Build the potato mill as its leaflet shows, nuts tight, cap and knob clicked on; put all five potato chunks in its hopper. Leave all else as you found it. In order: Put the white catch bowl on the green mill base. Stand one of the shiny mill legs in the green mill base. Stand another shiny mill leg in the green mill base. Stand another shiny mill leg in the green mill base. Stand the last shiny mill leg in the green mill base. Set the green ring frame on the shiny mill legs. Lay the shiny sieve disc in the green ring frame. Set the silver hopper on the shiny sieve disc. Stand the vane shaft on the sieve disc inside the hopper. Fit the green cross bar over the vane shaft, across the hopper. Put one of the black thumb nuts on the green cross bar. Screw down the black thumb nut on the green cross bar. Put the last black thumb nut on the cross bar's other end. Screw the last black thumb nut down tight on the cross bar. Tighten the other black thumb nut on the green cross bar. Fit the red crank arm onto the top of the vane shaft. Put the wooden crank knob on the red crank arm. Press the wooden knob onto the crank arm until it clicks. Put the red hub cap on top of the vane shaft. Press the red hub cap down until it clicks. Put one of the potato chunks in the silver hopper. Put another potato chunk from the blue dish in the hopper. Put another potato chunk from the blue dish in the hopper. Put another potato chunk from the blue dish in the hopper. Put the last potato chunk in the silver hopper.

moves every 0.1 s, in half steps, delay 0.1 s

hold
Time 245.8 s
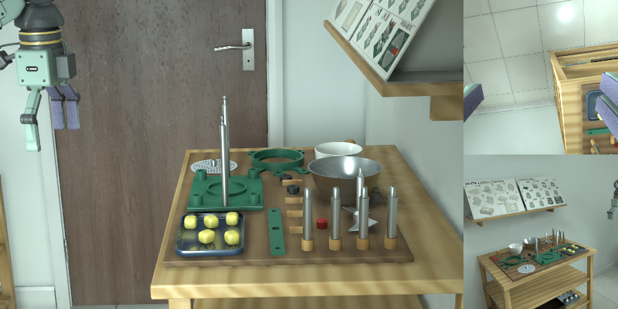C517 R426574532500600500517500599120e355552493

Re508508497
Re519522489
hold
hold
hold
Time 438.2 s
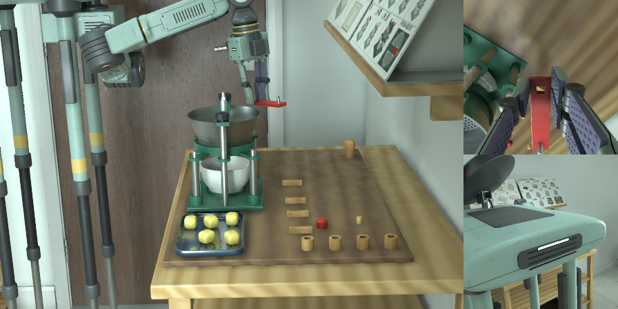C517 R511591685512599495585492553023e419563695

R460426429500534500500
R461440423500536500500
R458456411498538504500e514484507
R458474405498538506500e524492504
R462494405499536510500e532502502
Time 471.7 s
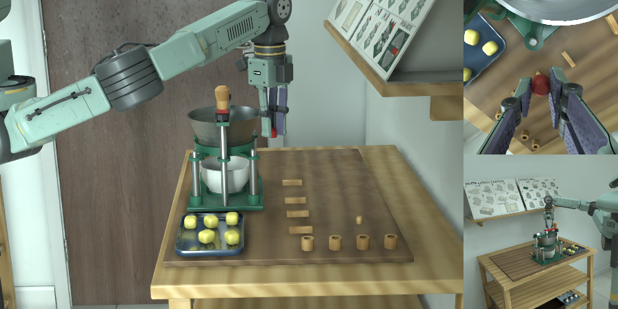C517 R517593622500600500568500573020e455555560

R444436557500546502500
R442444558500548502500e496468528
R438454560500550502500e502482524
R442466556502548500500e509496521
R455478543500538500500e505494516
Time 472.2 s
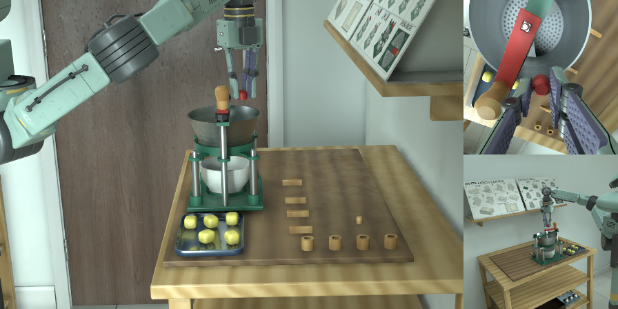C517 R502577637500600500592500539020e453544567

R470490528500526502500
R485496515500514502500
R496500504
hold
R500500498502500500500
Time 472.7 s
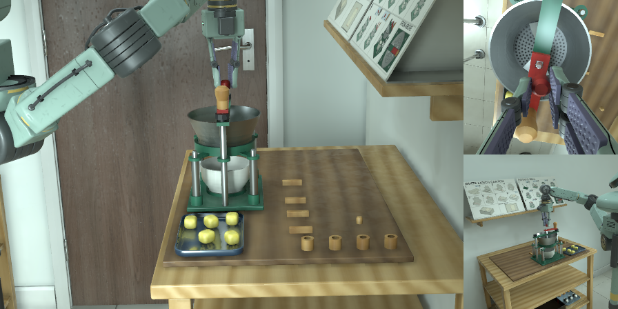C517 R494574644500600499598500518020e453542570

R500500500
R500500502
R497502514502500500500
R493504522504500500500
R493506520
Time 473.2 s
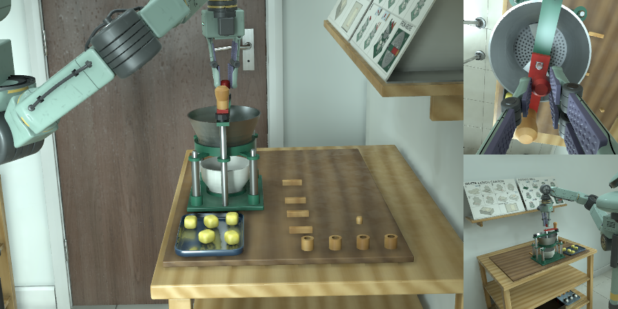C517 R494574645500600501598500518020e453543570

R495506512502500500500
R498508506
R500512502
R500514500
R500514500
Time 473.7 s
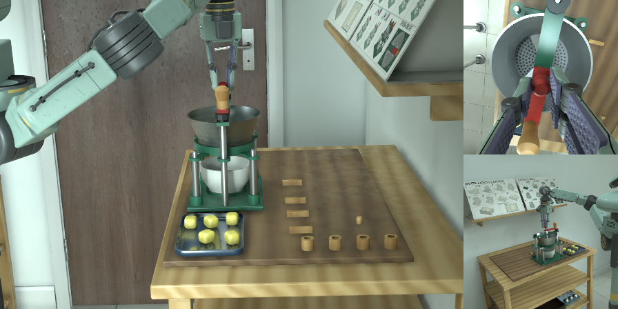C517 R493576648500600502598500518020e454543570

hold
hold
hold
hold
R500504500
R500508500500500500511
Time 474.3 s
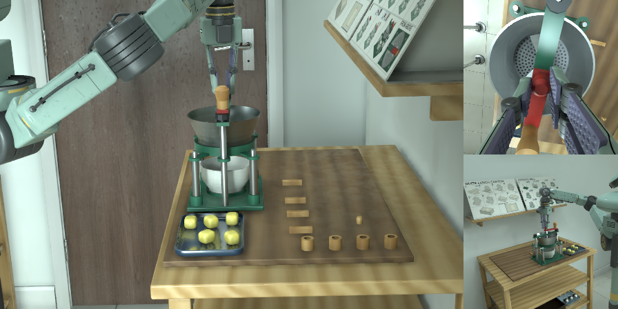C517 R493578648500600502598500518020e455544570

hold
hold
hold
R500498500
R500488500
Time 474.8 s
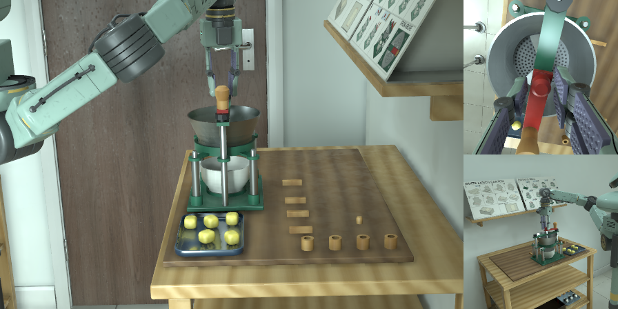C517 R493579648500600502598500518031e455545569

R500478500
R500474500
R500480500
hold
R500496500
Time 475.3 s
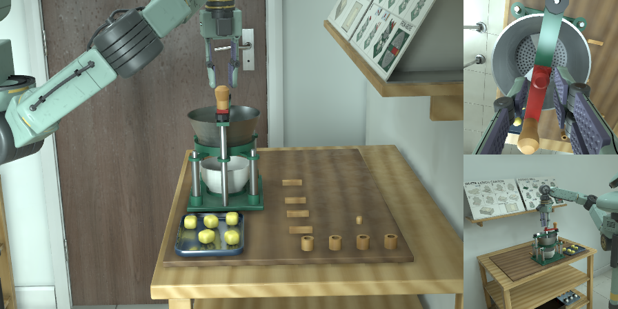C517 R493574648500600502598500518031e454543571

hold
R500500500500500500469
hold
hold
hold
